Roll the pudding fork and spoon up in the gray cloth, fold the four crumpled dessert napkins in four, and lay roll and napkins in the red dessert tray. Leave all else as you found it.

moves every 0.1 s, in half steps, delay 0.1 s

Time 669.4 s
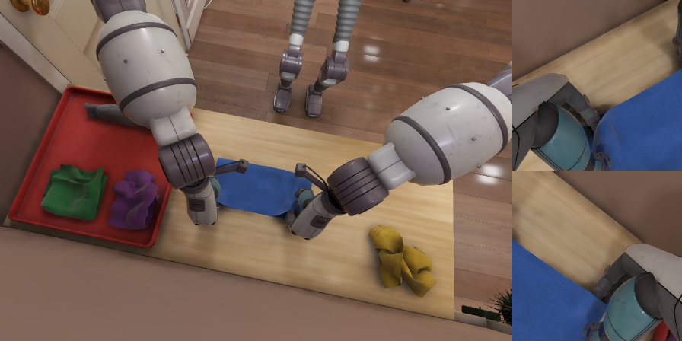C574 R475685287506590543487544411028t521534653i530582654m506582654e436590389 L531685280492588547525456586031t522468654i530417655m505416655e634592338

R496494484 L494492479
R497492486 L495490481
R497486491500498500500 L498486484498500501500
R496480495498496501500 L503480486496500499500
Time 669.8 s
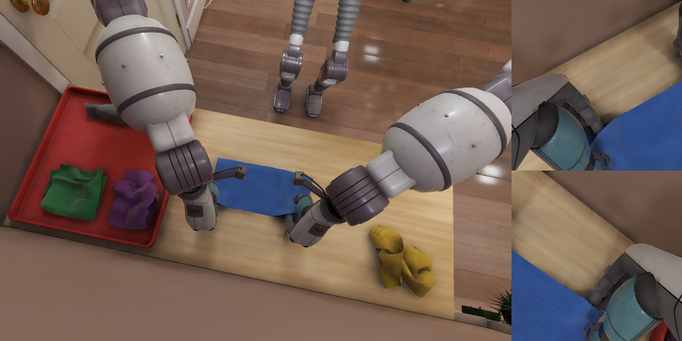C574 R475684284506590544488544411028t521534653i530582654m506582654e437590387 L530684276492588547525456586031t522468654i530417655m505416655e631593338

R497472499494494500500 L508470486494500500500e509476501
R497466499492492501500 L512464487492502501500e516468503
R494460500489490500500 L516458486490502502500
R496454499487488500500e480476522 L518454485488502502500
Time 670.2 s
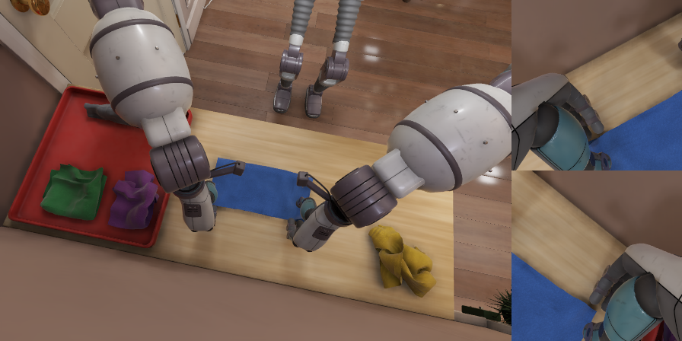C574 R474679283504591541491541409028t521534653i530582654m506582654e436588389 L531678273492590544525459588031t522468654i530417655m505416655e632589338

R496454501487486500500e480476522 L519454489488500502500
R496456501487486500500 L519454489487500500500
R496458499489488500500 L519456489487500500500
R494464500489490500500 L516460490488502502500
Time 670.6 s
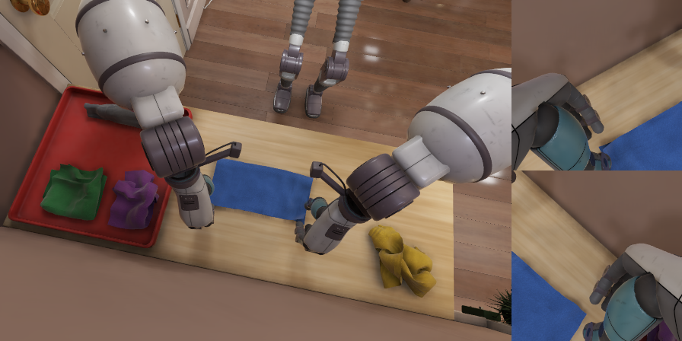C574 R473670282500594533499533406028t521534653i530582654m506582654e432584394 L535669270491593536526467591031t522468654i530417655m505416655e638582339

R496470499491490499500 L512468493492502501500
R496478501493492498500 L511478494494500500500
R498486501 L505486496
hold
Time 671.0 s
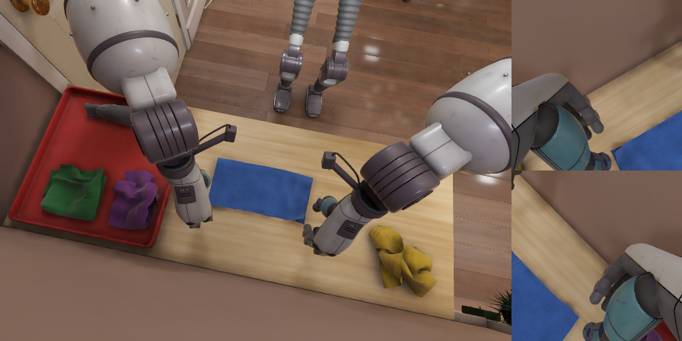C574 R472664282498596526506526404028t521534653i530582654m506582654e429583398 L538662268491595530527474593031t522468654i530417655m505416655e642578340

hold
hold
hold
R503500501498506501500t500498500i500502500m500503500 L507498502499500503500t500501500i500499500m500499500
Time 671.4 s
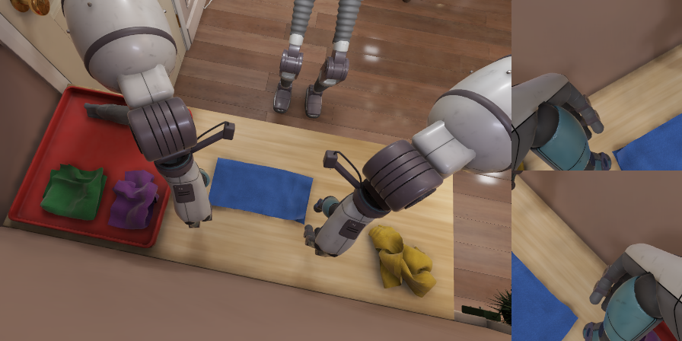C574 R472663282499597526506526404028t521534653i530582654m506582654e428583398 L538662268490595529527474593031t522468654i530417655m505416655e643578340

R508500504496512501500t500494500i500506500m500506500 L517496505499500504500t500503500i500496500m500496500
R512500504496518501500t500491500i500508500m500509500e501488502 L524494506498500507500e534494505
R514500503496520501500i500507500e502484499 L525492506498500507500e538490510
R515502505497522503500 L528492507498500507500
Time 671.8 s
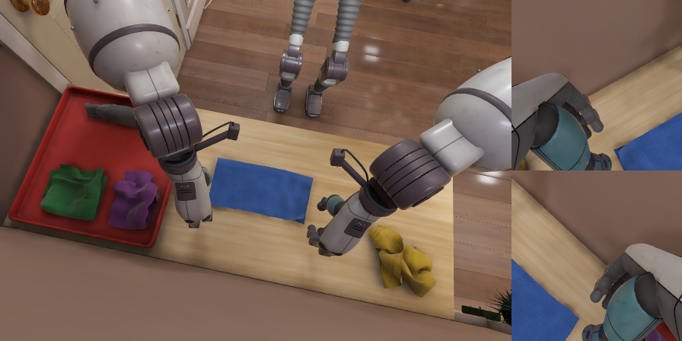C574 R473663283500597524499524403038t521529653i530587654m506587654e428582398 L540661268488595528527476593036t522470654i530414655m505413655e647577341

R515500505494522502500 L534492505499500509500
R515504507494524502500 L535494508500500511500
R515502505494526502500 L537492508498500511500
R519500506494528502500 L539488509498500511500
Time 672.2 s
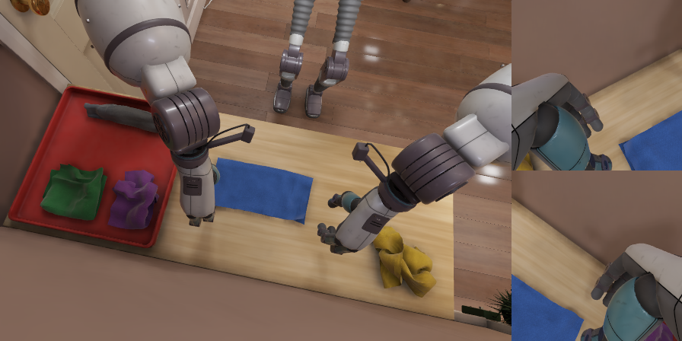C574 R476663284502598521484521404046t521525653i530591654m506591654e428579399 L546660270482595527529479593038t522471654i530413655m505412655e656577343

R520500508494528502500 L542490510498500511500
R519502506494530502500e509488490 L544488509498500511500e558502519
R519502506495530504500 L544490509498500513500e560502523
R519502506495530504500 L544488509498498513500
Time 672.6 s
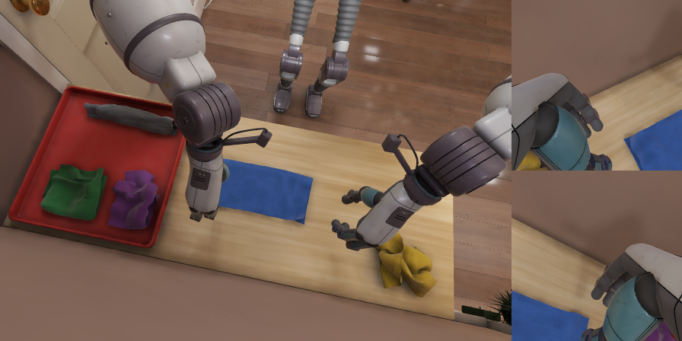C574 R480664285505599516464517408046t521525653i530591654m506591654e429578398 L554657272475594525530483594038t522471654i530413655m505412655e668578347

R520502508494528502500 L546488509498498513500
R520504508494528502500 L547488511498500513500
R520502508497528503500 L546490509497500514500
R521502505497528503500 L544490509497500514500
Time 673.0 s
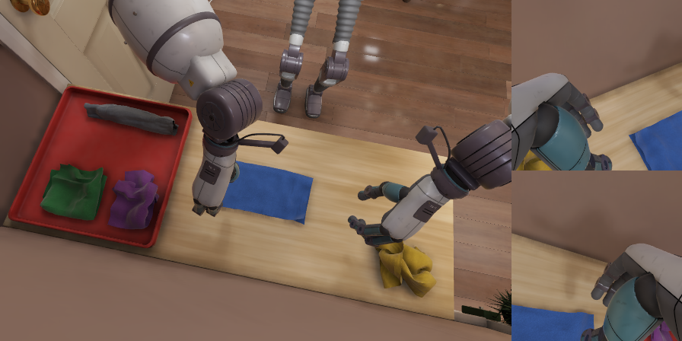C574 R484664286506599511446513417046t521525653i530591654m506591654e431577395 L563655273466591523531487594038t522471654i530413655m505412655e681580352

R519502506497528503500 L544488509498500511500
R519504506498528501500e522494479 L542488510498500511500e550510531
R519504506499528503500e523492477 L540488511498500513500e547510530
R519504506499528503500e527494475 L540492511498500513500e543510529
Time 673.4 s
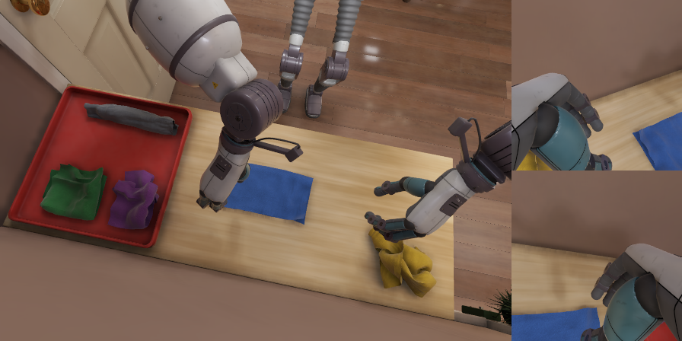C574 R488665287507599507430510429046t521525653i530591654m506591654e435576391 L571652275459589521532492595038t522471654i530413655m505412655e692583358

R522508507499528504500 L539492507500500511500e540514528
R522508507498530505500 L536490506498500511500e535512526
R524512508499532504500 L532494507499500509500e532516524
R524510506499532504500 L530492506499498509500e533512526
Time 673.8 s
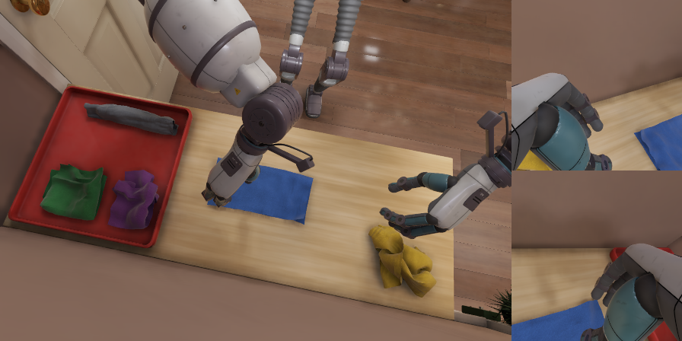C574 R492666288506600504417508445046t521525653i530591654m506591654e440576386 L579650277452585520532496595038t522471654i530413655m505412655e700585364

R524510506499532504500 L526492507498500507500
R522514507499532504500 L524496506498500507500
R524512506499532504500 L518494504498500507500
R524516506499532504500
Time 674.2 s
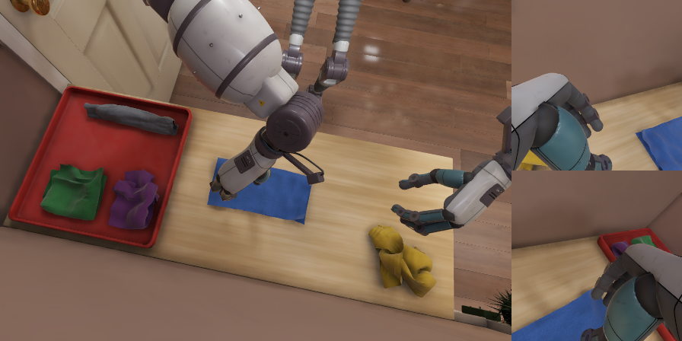C574 R496668289505600502406505465046t521525653i530591654m506591654e447577380 L584648278447583518532500595038t522471654i530413655m505412655e706588369

R523514504499530504500e538506471 L504500501
R521514505501528504500
R519516506501526504500
R517516506499526504500
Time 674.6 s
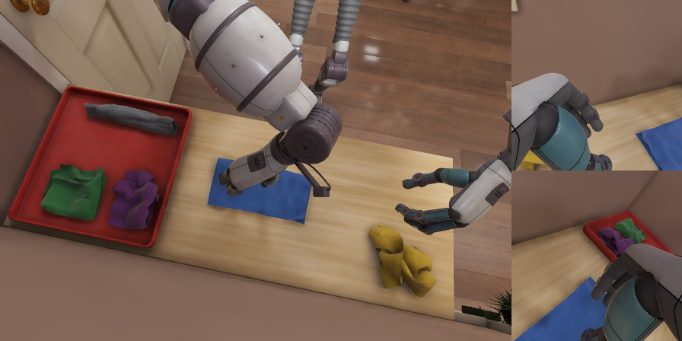C574 R501671291502600501401502486046t521525653i530591654m506591654e454580375 L586648279445582518532500595038t522471654i530413655m505412655e707589370

R517516505499524503500
R514516503499520503500
R512516504501516502500
R510518505501514502500
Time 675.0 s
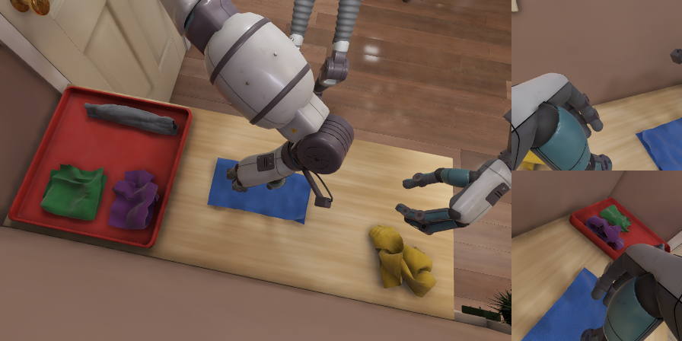C574 R504674291501600500400501503046t521525653i530591654m506591654e459583371 L586648279445582518532500595038t522471654i530413655m505412655e707589370

R507516502501512502500
R504518501500508500500
R504518501500506500500
R504522501500506500500e511508494
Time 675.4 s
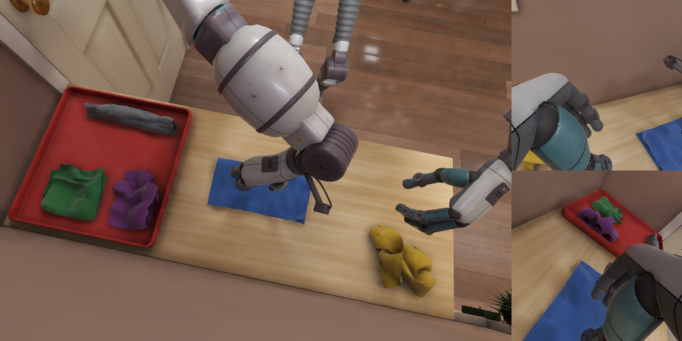C574 R506677292500600500401500511046t521525653i530591654m506591654e462586369 L586648279445582518532500595038t522471654i530413655m505412655e707589370

R504524501500506500500
R503524501500504500500
R501526502500504500500
R501524502500504500500
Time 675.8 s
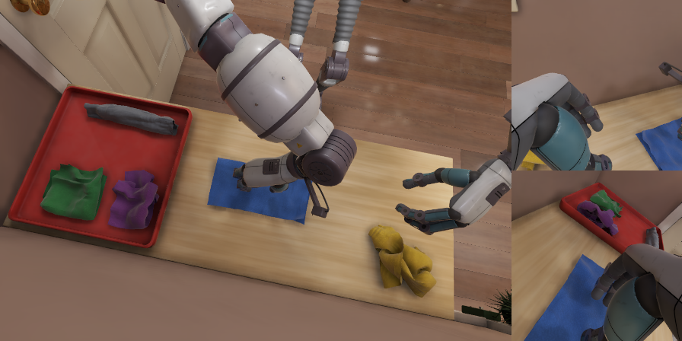C574 R507682292500600500401500515046t521525653i530591654m506591654e464589368 L586648279445582518532500595038t522471654i530413655m505412655e707588370

R503522501
R502516499500502500500
R502512499
hold
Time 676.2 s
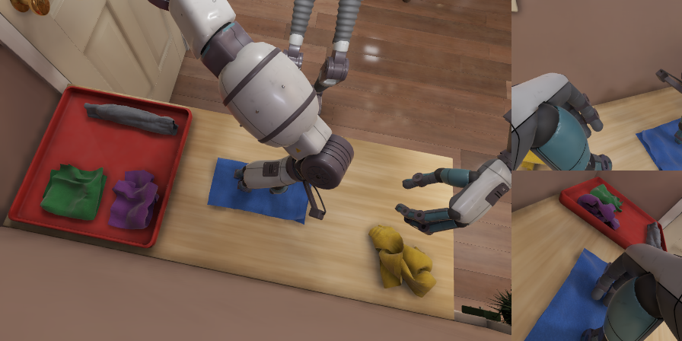C574 R507686292500600500401500517046t521525653i530591654m506591654e465592367 L585648279445582518532500595038t522471654i530413655m505412655e707588370

hold
hold
R500502500
R500504500
R500508500
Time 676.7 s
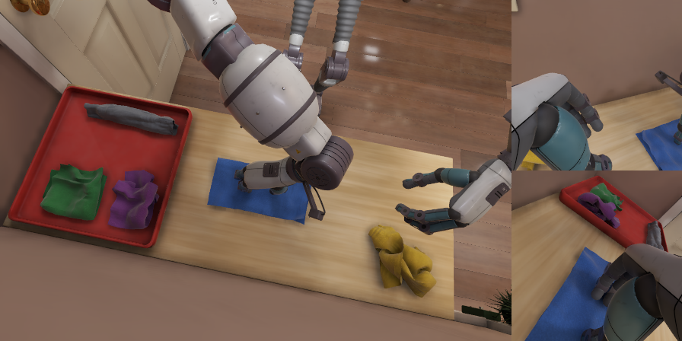C574 R507687292500600500401500517046t521525653i530591654m506591654e465592367 L586648279445582518532500595038t522471654i530413655m505412655e707588370

R500508500
R500508500
R500510500
hold
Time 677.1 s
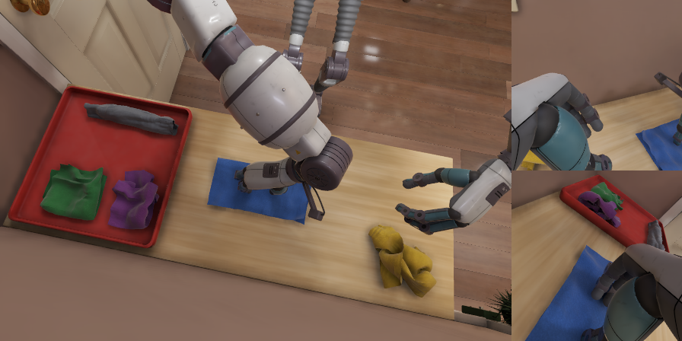C574 R507688292500600500401500517046t521525653i530591654m506591654e465593367 L586648279445582518532500595038t522471654i530413655m505412655e707588370

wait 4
R500508500
Ri500499501
hold
hold
Rt501500500
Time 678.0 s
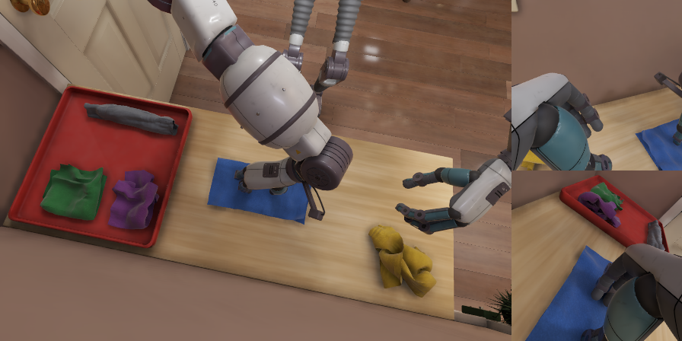C574 R507688292499600500401499517046t521525653i530591655m506591654e465593367 L586648279445582518532500595038t522471654i530413655m505412655e707588370

Rt500504500i500495500m500497500
Rt500505500i500493499m500496500
Rm500496500
Rt500504500i500493499m500496500
Rt500504500i500496500m500496500
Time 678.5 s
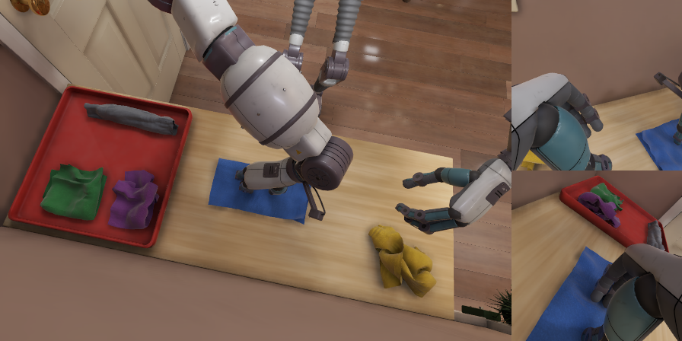C574 R507688292499600500401499517038t521528653i530586654m506588654e465593367 L586648279445582518532500595038t522471654i530413655m505412655e707588370

Rt500504500i500496500m500496500
Rt500505500i500496500m500496500
Rt500505500i500496500m500496500
Rt501505500i500496500m500496500
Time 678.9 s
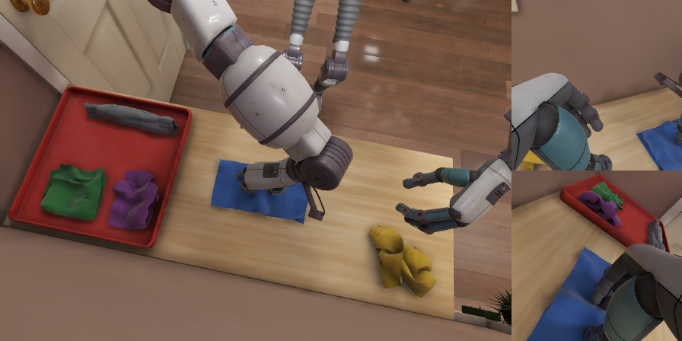C574 R507688292500600500401500517031t521530653i530581654m506583654e465593367 L586648279445582518532500595038t522471654i530413655m505412655e707588370

Rt501506500i500496500m500496500
R498510501i500496500m500496500
Rt500506499i500496500m500496500
Rt500506499i500496500m500496500
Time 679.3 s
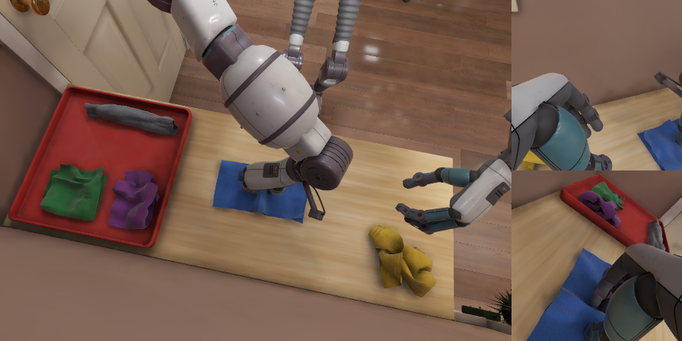C574 R507688292500600500401500517023t521534654i530577654m506578654e465593367 L586648279445582518532500595038t522471654i530413655m505412655e707588370

R498508501t500506499i500496500m500496500
Rt500504500i500496500m500496500
Rt500504500i500496500m500496500
Ri500495500m500496500
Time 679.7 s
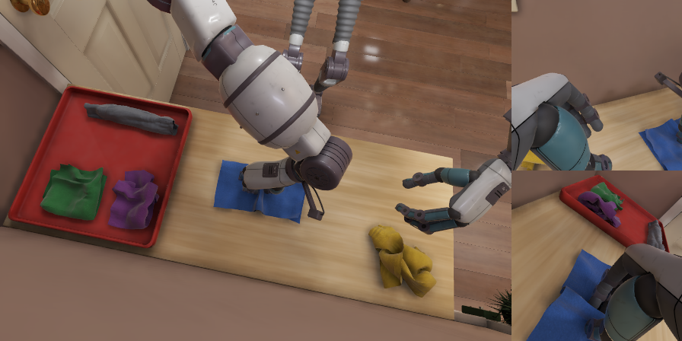C574 R507688292500600500402500517013t521540653i530572654m506574654e465593367 L585648279445582518532500595038t522471654i530413655m505412655e707588370

R500510500t500504500i500495500m500495500
Rt500505500i500495500m500495500
Ri500494500m500495500
Rt500506500i500500499m500495500
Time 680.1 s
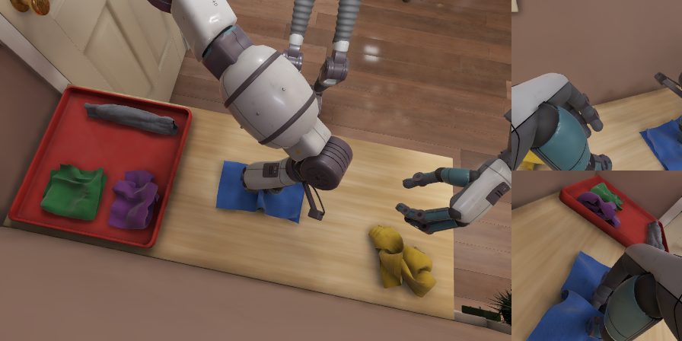C574 R507688292499600500402499517005t521542653i530568655m506568654e465593367 L586648279445582518532500595038t522471654i530413655m505412655e707588370

R503508501t500506500m500495500
Rt501507500m500495500
R500510500t501507498i500494499m500498499
R498510501t502520492i499484495m500494496
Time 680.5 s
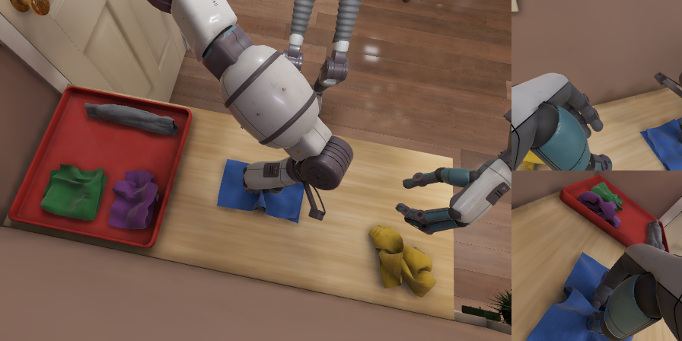C574 R507688292500600500401500517000t521547654i530568654m506564655e465593367 L586648279445582518532500595038t522471654i530413655m505412655e707588370

Rt504532486i499475491m501489494
R498508501t505536483i499474489m501488493
Rm501489494
hold
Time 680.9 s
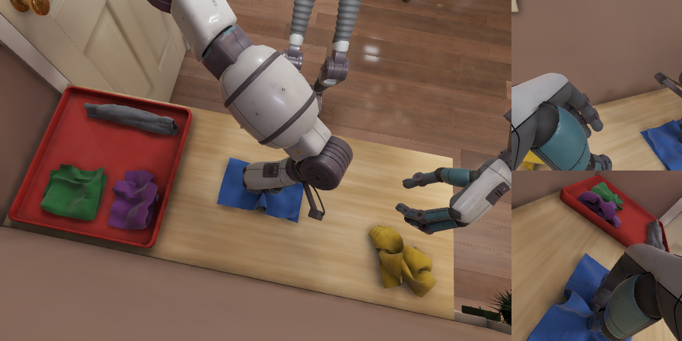C574 R507688292500600500401500517000t521547654i529564655m506562654e465593367 L586648279445582518532500595038t522471654i530413655m505412655e707588370

hold
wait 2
R500496500
R500492500
R498482501
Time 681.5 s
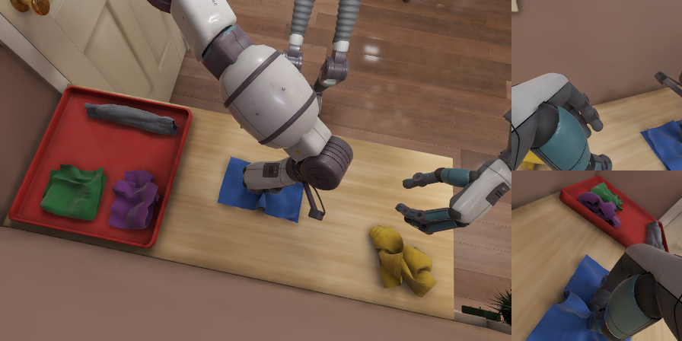C574 R507687292500600500401500517000t521547653i529564655m506561653e465593367 L586648279445582518532500595038t522471654i530413655m505412655e707588370

R499476503
R500466500
R500466500
R500462500
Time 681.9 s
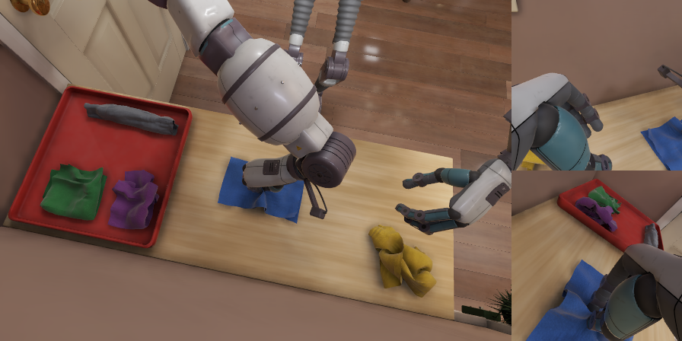C574 R507682292500600500401500517000t521548653i529564655m506560653e464591368 L586648279445582518532500595038t522471654i530413655m505412655e707588370

R498462501e495476504
R498462501e497474503
R498462501t505536484e497476503
R500464500e497482503
